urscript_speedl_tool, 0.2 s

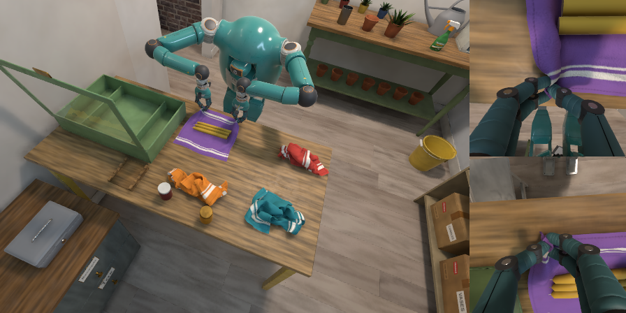R -88 978 1024, 1 100 1, 93 -1 -36, 0, tips 0 -5 146, 12 6 147, -12 5 147. L 113 976 949, 0 100 0, -94 0 35, 0, tips 0 8 145, 12 -3 146, -12 -2 146. Base. Camera 1021, 8 81 58, 100 -9 0

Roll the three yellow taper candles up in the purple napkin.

speedl(in_tool([-0.047, -0.004, -0.056, -0.02, 0.31, 0.00]), a=5) # right
rq_move(255) # right
set_thumb([0.000, 0.000, 0.000]) # right
set_index([0.000, 0.000, 0.000]) # right
set_middle([0.000, 0.000, 0.000]) # right
speedl(in_tool([0.042, -0.006, -0.056, 0.02, -0.31, 0.00]), a=5) # left
rq_move(254) # left
set_thumb([0.000, 0.000, 0.000]) # left
set_index([0.000, 0.000, 0.000]) # left
set_middle([0.000, 0.000, 0.000]) # left
set_base([0.000, 0.000, 0.00])
